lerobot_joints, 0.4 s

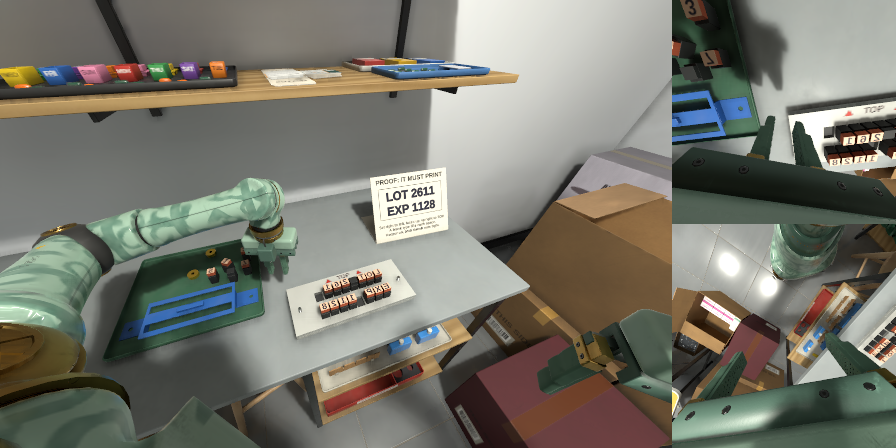R joints 109 55 -80 138 -114 121 -137, 328 -199 1057, -1 0 -100, 0 100 0, 110. L joints 53 64 -50 118 113 -119 -70, 418 323 896, 0 -1 -100, 41 -91 0, 26. Torso joints 299. Base. Head 26 40. Camera 158 37 1344, 69 33 -64, 43 -90 0
{"right_j1.pos": 108.8, "right_j2.pos": 54.6, "right_j3.pos": -80.0, "right_j4.pos": 137.6, "right_j5.pos": -113.8, "right_j6.pos": 121.0, "right_j7.pos": -136.8, "right_grip.pos": 100, "left_j1.pos": 53.3, "left_j2.pos": 63.8, "left_j3.pos": -49.6, "left_j4.pos": 117.9, "left_j5.pos": 113.3, "left_j6.pos": -119.0, "left_j7.pos": -69.5, "left_grip.pos": 23, "t1.pos": 298.9, "forward.pos": 0.0, "left.pos": 0.0, "turn_left.pos": 0.0, "pan.pos": 25.7, "tilt.pos": 40.1}

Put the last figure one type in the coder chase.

{"right_j1.pos": 108.8, "right_j2.pos": 54.6, "right_j3.pos": -80.0, "right_j4.pos": 137.6, "right_j5.pos": -113.8, "right_j6.pos": 121.1, "right_j7.pos": -136.8, "right_grip.pos": 100, "left_j1.pos": 48.9, "left_j2.pos": 75.4, "left_j3.pos": -46.9, "left_j4.pos": 112.6, "left_j5.pos": 112.1, "left_j6.pos": -107.8, "left_j7.pos": -56.3, "left_grip.pos": 23, "t1.pos": 298.9, "forward.pos": 0.0, "left.pos": 0.0, "turn_left.pos": 0.0, "pan.pos": 25.6, "tilt.pos": 40.1}
